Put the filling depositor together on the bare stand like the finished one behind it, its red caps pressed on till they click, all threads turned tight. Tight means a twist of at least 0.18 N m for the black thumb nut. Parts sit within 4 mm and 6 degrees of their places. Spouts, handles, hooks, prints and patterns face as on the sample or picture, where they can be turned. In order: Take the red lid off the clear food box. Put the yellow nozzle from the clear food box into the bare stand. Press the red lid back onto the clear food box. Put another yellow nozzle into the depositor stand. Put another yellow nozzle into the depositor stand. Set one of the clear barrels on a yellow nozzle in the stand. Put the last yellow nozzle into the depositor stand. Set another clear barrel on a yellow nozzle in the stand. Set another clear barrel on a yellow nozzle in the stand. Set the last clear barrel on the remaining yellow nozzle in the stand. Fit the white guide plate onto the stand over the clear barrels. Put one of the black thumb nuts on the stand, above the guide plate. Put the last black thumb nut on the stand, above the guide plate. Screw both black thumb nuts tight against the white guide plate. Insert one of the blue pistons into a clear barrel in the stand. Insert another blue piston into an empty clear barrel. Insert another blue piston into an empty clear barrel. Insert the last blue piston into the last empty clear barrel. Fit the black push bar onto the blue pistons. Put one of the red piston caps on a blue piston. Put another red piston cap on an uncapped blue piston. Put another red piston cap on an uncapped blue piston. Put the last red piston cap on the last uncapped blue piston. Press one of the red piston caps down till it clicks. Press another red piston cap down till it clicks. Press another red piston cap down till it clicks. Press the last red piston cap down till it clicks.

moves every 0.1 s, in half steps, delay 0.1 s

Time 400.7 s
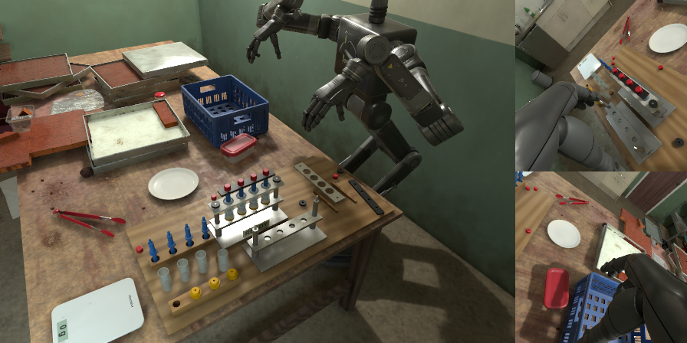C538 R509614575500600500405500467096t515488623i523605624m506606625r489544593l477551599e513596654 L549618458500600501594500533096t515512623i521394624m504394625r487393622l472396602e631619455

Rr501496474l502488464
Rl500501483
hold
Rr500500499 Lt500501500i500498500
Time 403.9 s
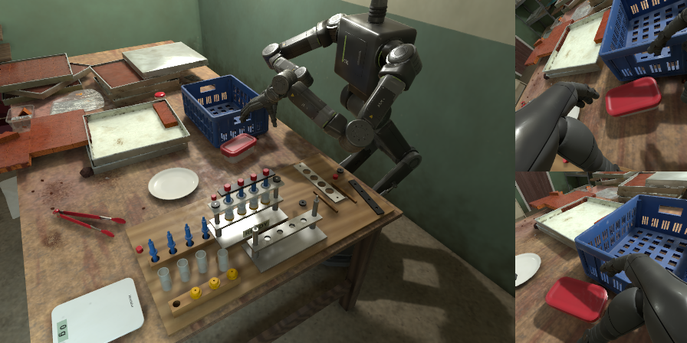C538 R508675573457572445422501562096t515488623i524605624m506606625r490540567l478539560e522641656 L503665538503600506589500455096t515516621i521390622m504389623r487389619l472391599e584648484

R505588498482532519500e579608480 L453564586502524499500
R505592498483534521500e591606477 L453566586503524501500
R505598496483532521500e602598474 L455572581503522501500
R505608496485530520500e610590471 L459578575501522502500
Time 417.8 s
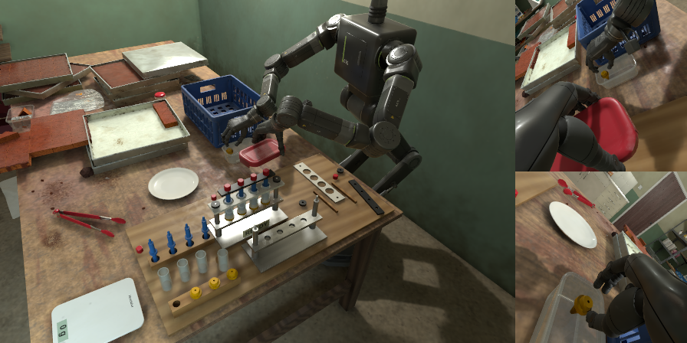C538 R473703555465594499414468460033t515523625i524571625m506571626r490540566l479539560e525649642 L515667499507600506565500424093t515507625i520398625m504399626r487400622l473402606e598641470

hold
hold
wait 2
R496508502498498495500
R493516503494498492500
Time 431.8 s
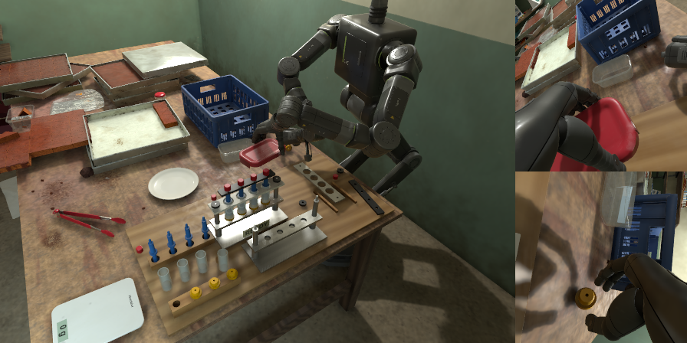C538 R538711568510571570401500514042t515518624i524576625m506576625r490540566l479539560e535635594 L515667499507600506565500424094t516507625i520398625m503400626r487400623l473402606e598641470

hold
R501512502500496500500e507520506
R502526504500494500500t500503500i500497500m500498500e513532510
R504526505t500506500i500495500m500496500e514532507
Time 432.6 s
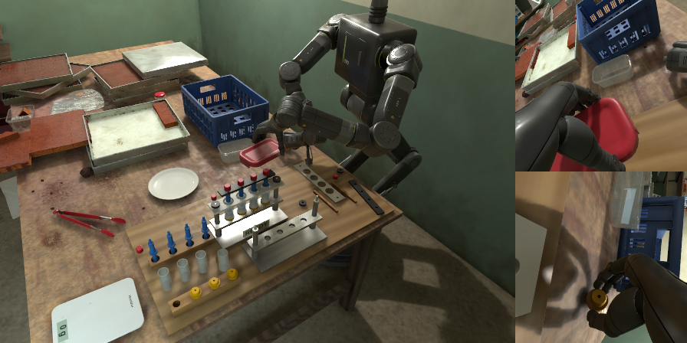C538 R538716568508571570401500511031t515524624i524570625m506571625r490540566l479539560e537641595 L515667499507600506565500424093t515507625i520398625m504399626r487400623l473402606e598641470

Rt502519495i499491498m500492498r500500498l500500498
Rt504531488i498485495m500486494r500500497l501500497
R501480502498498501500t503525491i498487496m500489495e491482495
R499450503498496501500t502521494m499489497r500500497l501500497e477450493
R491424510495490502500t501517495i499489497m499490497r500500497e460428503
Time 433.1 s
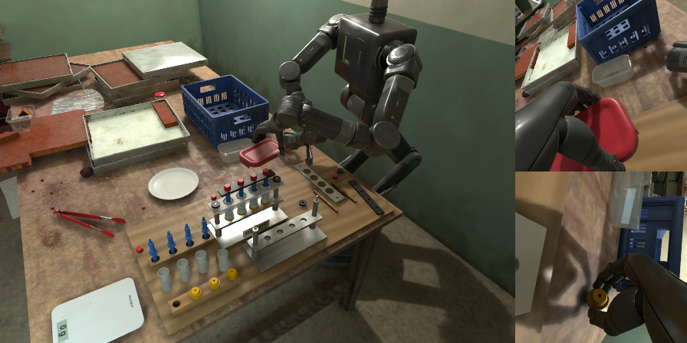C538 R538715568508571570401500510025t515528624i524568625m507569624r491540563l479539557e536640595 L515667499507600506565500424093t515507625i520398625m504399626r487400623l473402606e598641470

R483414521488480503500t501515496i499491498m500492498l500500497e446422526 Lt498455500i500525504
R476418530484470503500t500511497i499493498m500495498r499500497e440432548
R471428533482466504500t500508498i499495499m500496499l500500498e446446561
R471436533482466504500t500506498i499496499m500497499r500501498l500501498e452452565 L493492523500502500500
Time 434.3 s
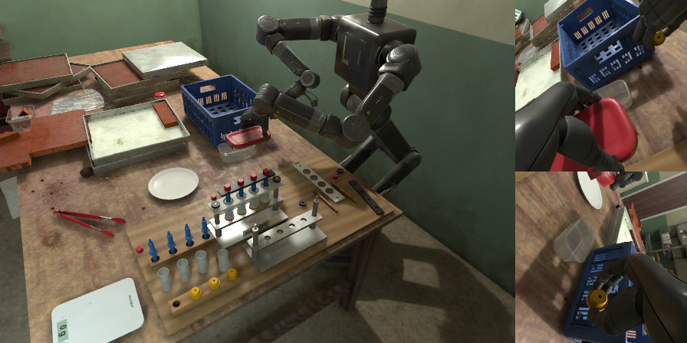C538 R521680582474589536412493453026t515527624i524568625m506568625r490542556l478541551e512602632 L502671529510599504552498415094t514507625i521398625m504399626r487399623l473402606e578643486

R468458532482466493500t500506499i499496499m500497499 L460542603499514498500
R466458532483466492500t500505499i500497499m500498499r500501500l500500501e526456639 L461548600499514498500
R468460532483466490500t500504499r500500502l501499502e539468647 L461556596499514498500t501455500
R468462532484466489500t500503500i500498500m500499500r500499503l501499503e551490646 L468564575500512500500
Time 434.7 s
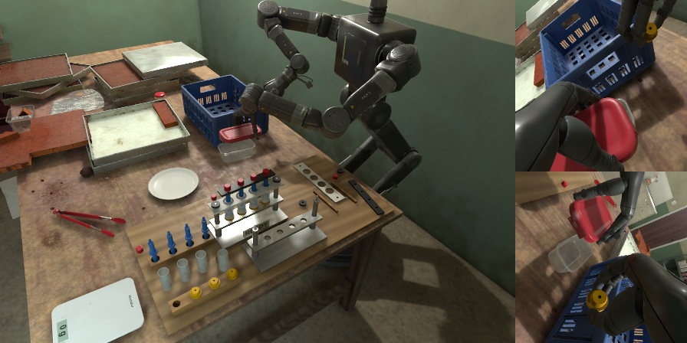C538 R514672588472594518425490435027t515526624i524568625m506569625r490543556l478542551e514592658 L493680550513599503544497410094t514507625i521398625m504399626r487399623l473402606e567644502

R468464532484466488500t500504499r500499503e562504641 L482572547
R467464530484466488500t501506499i499497500m500498500e568508623 L495560518501502502500
R466464528485466487500t501505499i499497499m500498499e567510602 L502532504
R466468528485466487500t501503499r500500501l500500501e561506578
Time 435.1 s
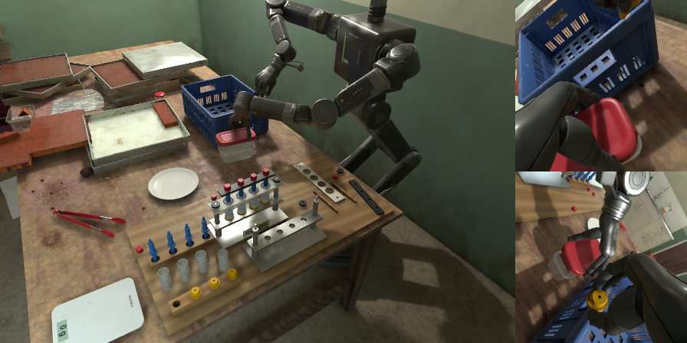C538 R507665594477597502441488420028t514526624i524568626m506569625r490542559l479541554e525591685 L489694561514599502538496408094t514507625i521398625m504399626r487399623l473402606e562644515

R466470528487466486500t500502499i500498499m500499499e549492557
R468478527487468486500t500503500r500499502l500499502e534480533
R471488524490470487500t501508498i500497499m500497499r500499501l501500501e517488514
R474500520491474489500t501513497i499494499m500495499r500500499l501500499
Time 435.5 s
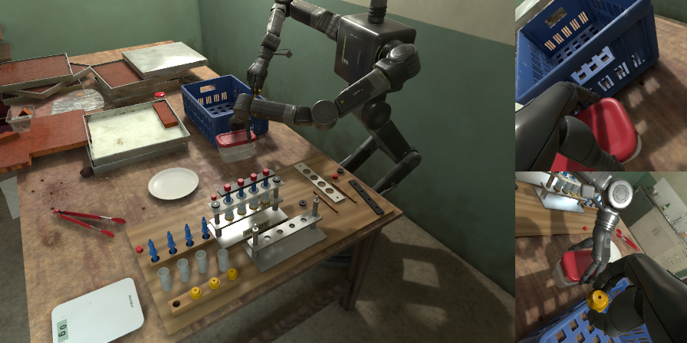C538 R501659599488599489459485410029t515525624i524568625m506569625r490542561l478540555e535590698 L489694561513599502539497408094t514507625i521398625m504399626r487399623l473402606e562645515

R483500510493482494500t501516496i499492498m500493498r500501497l500501498
Rt501514497 Lt502455500
Rt501512497i499493498m500494498r500501497l500501498
Rt501511498i499494499l500501498
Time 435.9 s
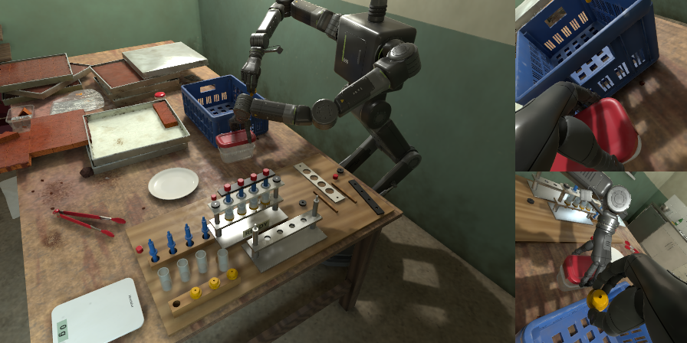C538 R497660602495598483470482406026t514527624i524568625m506569625r490542559l478541554e537591699 L489695561513599502539497408094t515507625i521398625m504399626r487399623l473402606e562644515

Rt501509498i499495499m500496499r499501498l500501498
Rt501508498i499496499
Rt501506498i499497499m500497499
R503498497t501505499m500498499r500500501l501499501 L501496497
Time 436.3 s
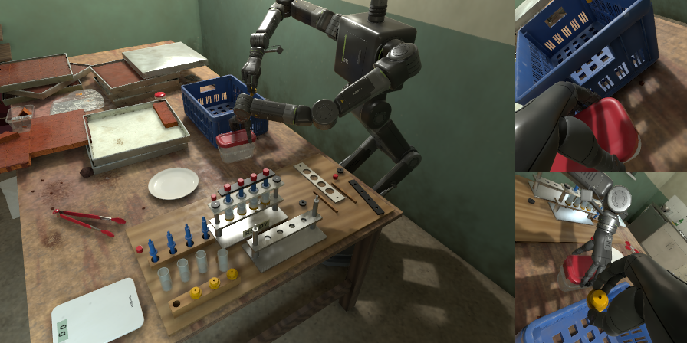C538 R497660602495598483470483406027t514526624i524568625m506569625r490543556l478542551e537591699 L489695561513599502539497408094t516507625i521397625m504399626r487399623l473402606e562644515

R505498496t501506499 L503496497
Rt502510498i499495499m500496499
Rt502515497i499493499m500494499
Rt502514497m500494498r500500499l500501499
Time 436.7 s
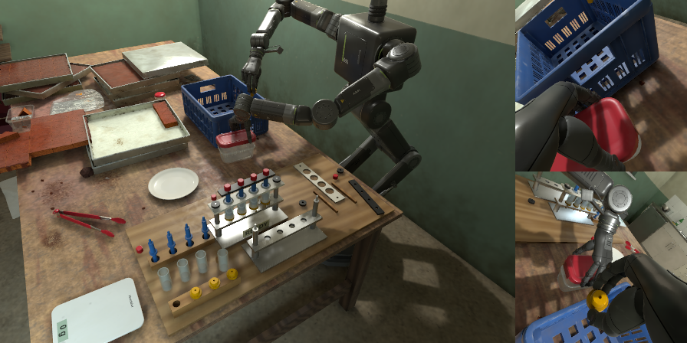C538 R497660601495598483470483406027t515526624i524568625m506569625r490543557l479541552e536591699 L489695561513599502539497408094t516507625i521397625m504399626r487399623l473402606e563644515

Rt501512497 L502498499
Rt500507499i499495499m500496499 L501500497504502498500
Rt500505499i499496499m500498499 L500508491514502498500
Rt500504499i499497499r500500501l500499501 L500514485524502496500
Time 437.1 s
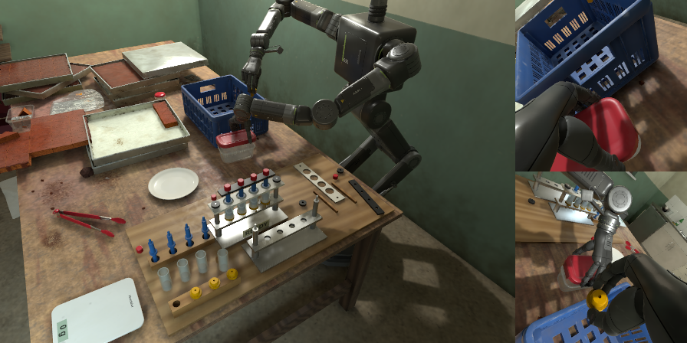C538 R497660601495598483470483406027t515526624i524568626m507568625r490543557l478542551e536591699 L489695561514599503538497408094t516507625i521397625m504399626r487399623l473402606e562644515

Rt500504499i500498499m500499499r500499502l501499502 L501520482528502494500
Rt501503499m500499500r500499503l501499503 L499518487524504496500e488492516
Rt501506499m500498500l501499502e500498500 L499514494514502498500e490494511
Rt501510498i499495499m500496499 L502510499e495496502
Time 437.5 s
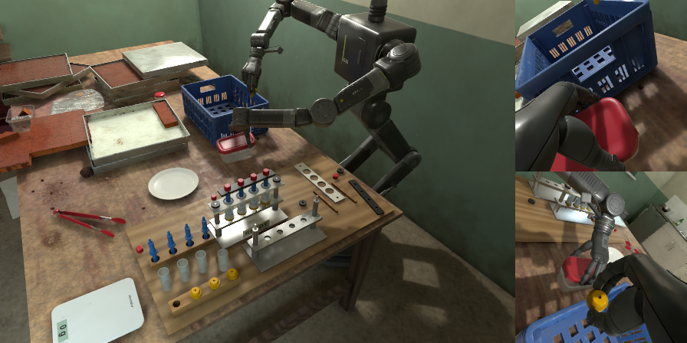C538 R497660601495598483470483406028t515525624i524568625m507569625r490542559l479541553e536591699 L488699558517597519537512408094t516507625i521397625m504399626r487399623l473402606e561644517

Rt501514497i499493499m499494498r500501498l500500498 L505502507e500498500
Rt501513497 L509500509e503502497
Rt501511498i499494499r500501497 L510500513498500501500
Rt501508498i499495499m500496499l500501499 L508502514494500501500
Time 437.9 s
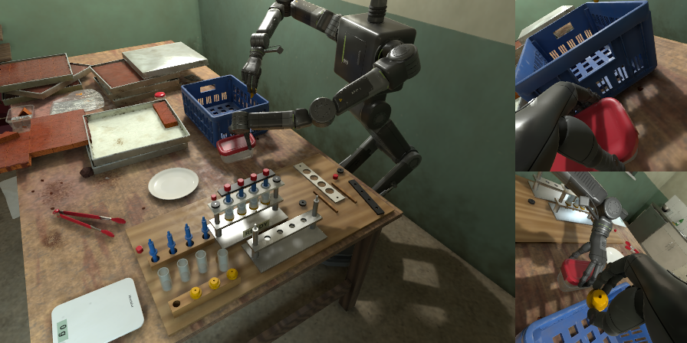C538 R497660601495598483470483406027t515527624i524568626m506568625r490542558l478541552e536590699 L489700560518596521536513408094t516507625i521397625m504399626r487399623l473402606e561644517

Rt500506498i499496499m501497499l500501499 L506506513487500501500t499455500i499527503
Rt500505499i499497500m501498500 L505508511483500501500
Rt500504499r500500501l501500501 L505510511481500502500
Rt500506499i500496499r500499502 L504510509481500502500
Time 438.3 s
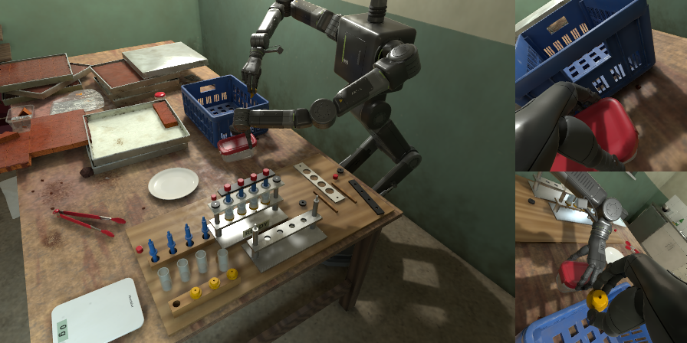C538 R497660601495598483470483406028t515526624i524568626m507569625r490543556l478542551e536590699 L490702562517598512536505407093t515507625i521398625m504399626r487399623l473402606e562645517

Rt500505499i500497499 L504510505484500503500
Rt500504499i500498499m500498499l500499501 L503508501490498502500
Rm500499499r500500502l500499502 L503506501496494500500
L503502503500486500500
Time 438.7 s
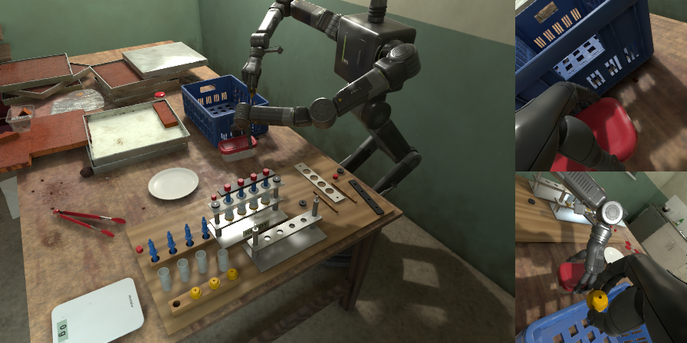C538 R497660601495598483470483406028t515525624i524568626m507569625r490542558l479541553e536590698 L490704563516599503537497407093t515507625i521398625m504399626r487399623l473402606e562645518

Rt501507499i499497499m500497499 L504500505500476500500
Rt502511498i499494499m499495499r500500499l500500499 L502500505500468500500
Rt502514497i499493499m499493498r500501498l500501498 L501498508500466500500
Rt501513497m500494498r500501497 L501498508500466500500
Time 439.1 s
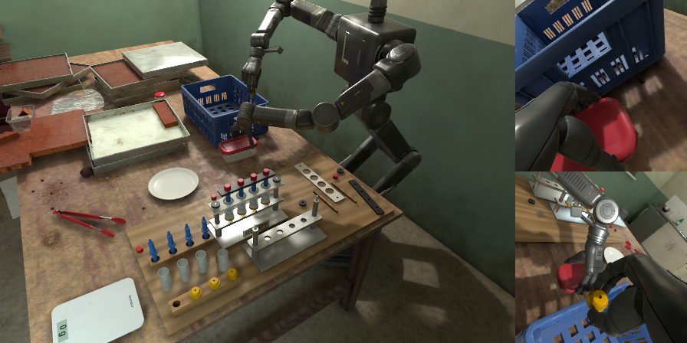C538 R497660601495598483470483406027t515526624i524568625m506569625r490542560l478540554e536590698 L490704564515599505550497413093t514507625i521398625m504399626r487399623l473402606e565648515

Rt501510498i499494499m500496499l500501498 L501500506499470498500
Rt500507499i499496499m500497499r499501498 L502500504499478498500
Rt500505499i499497499m500498499r499500499 L503498501500488500500
Rt500504499r500499501l501500501
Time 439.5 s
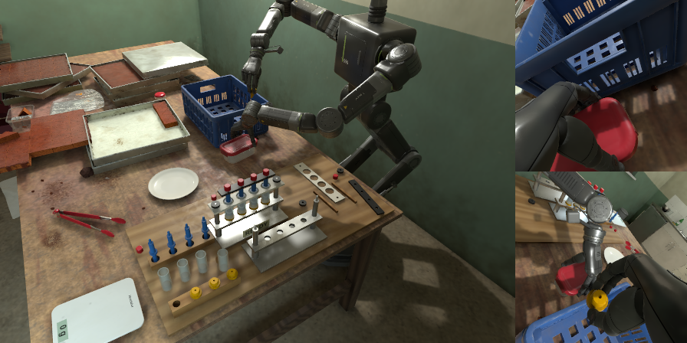C538 R497660601495598483470483406027t515526624i524568626m506568625r490543557l478542552e536590698 L490704566514599508566496425093t514507625i521398625m504399626r487399623l473402606e568651512

Rt500503499i500498499m500499499r500499502l501499502
Rm500499500r500499503l501499503
Rt501506499m500498500r500499503 Lt501462502i499522504m501512501r500507501
Rt501511498i499495499m500496499r500500501l500500501 Lt500484502i499509502m500505500r500503501
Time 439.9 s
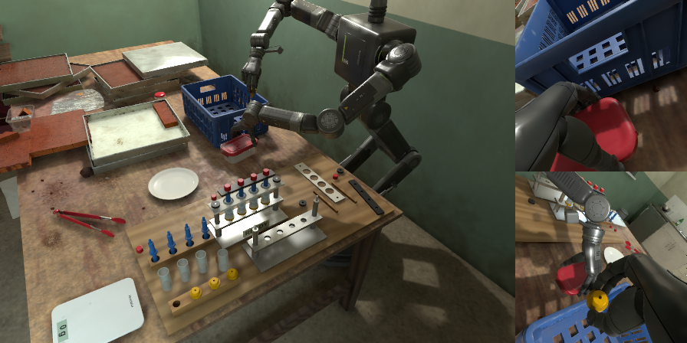C538 R497660601495598483470483406028t515525624i524568625m506569625r490542559l479541553e536590698 L490704566513599508567497426093t514507625i521398625m504399626r487399623l473402606e568652511

Rt501514497i499493499m500494498r500501498l500500499 Lt500501500i500501500m500499500r500499500
Rt501512497l500501498 Lt500501500i500499500l500499499
Rt501510498i499494499r500501497 Lt500501500m500498500r500498500l500498499
Rt501508498i499495499m500496499l500501498 Li500499500m500498500r500497500l500497499
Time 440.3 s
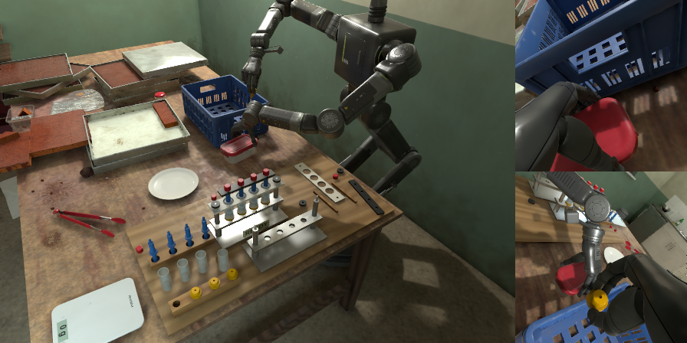C538 R497660601495598483470483406027t515527624i524568626m506568625r490542558l478541553e536590698 L490704566514599508567497426096t514510624i521397625m504398626r487398623l473402606e568652511

Rt501506499i499496499m500497499 L502498499t500502499i500497499m500495499r500495498l500496498
Rt500504499i499497499m500498499l501500500 Lt500504498i500496498m500496498l500494497
Rt500504499i500498499r500499502l501499502 L502496499t501504498l500496498
Rt500503500m500499500r500499503 L501474497501498502500i500499499m500499499r500498500l499496497
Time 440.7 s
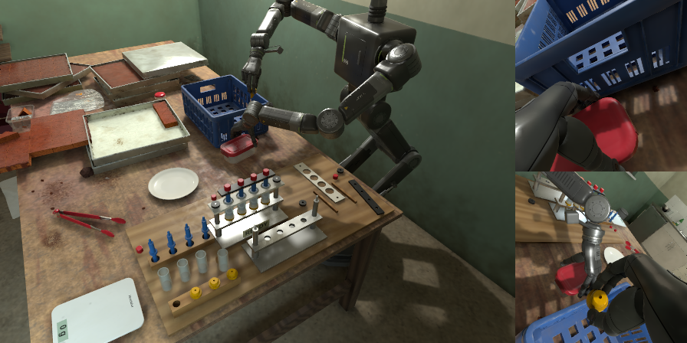C538 R497660601495598483470483406027t515526624i524568625m506568625r490543557l478542552e536590698 L490705566514599508567497426096t515512623i521393624m504393625r487393621l473398604e568652511

Rt501506499i500497500m500498500l500499502 L500448496502496504500t500501500m500499500r500499500
Rt501511498i499495499m500496499r499500500 L496442486508492514500r500499500e512494462
Rt501510498r500501498l500501499 L493456479513488525500l499497498e531510456
Rt501507498i499496499m500497499 L492472473516486530500e544526456
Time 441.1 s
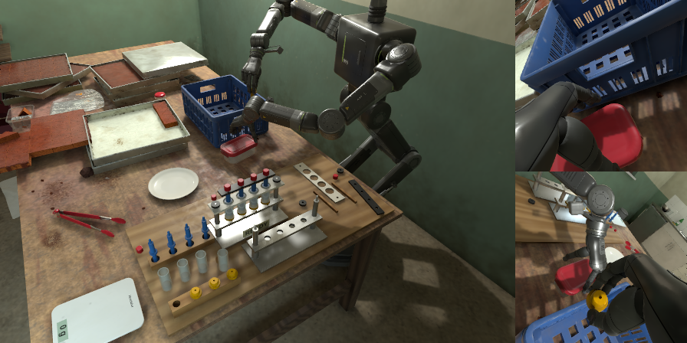C538 R497660602495598483470483406027t515526624i524568626m506569625r490542559l478540554e536590698 L489697565510599510569501428096t515515622i521396625m504392624r487392621l473397603e569651507

Rt500505499i499497499m500498499 L491480475516484532500
Rt500503499i500498499r500499501l501499501 L491486475516484532500
Rt500505499r500499502 L489488476515484535500
Rt501507498i499496499m500497499 L491494474514484536500
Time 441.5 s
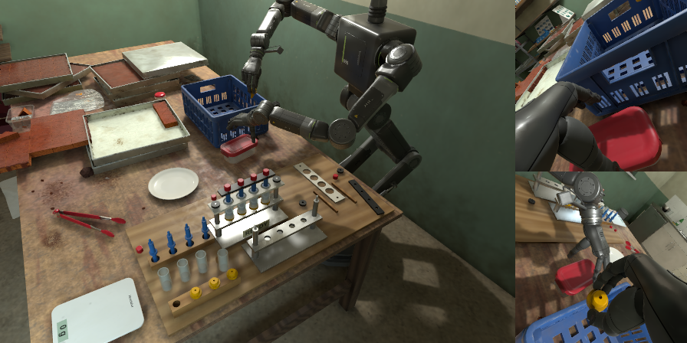C538 R497660601495598483470483406028t515526624i524568625m506569625r490542558l478541553e536590699 L486693561487597521574524437096t515514622i521396625m504392624r487391621l472396602e578657500

Rt501512498i499495500m500495499r500500499l500500499 L491500475513484534500
Rt501515496i499493499m500494498r500501498l500501498 L495502483509488525500
Rm500493498 L499500492
Rt501510497i499494498m500495498r500501498
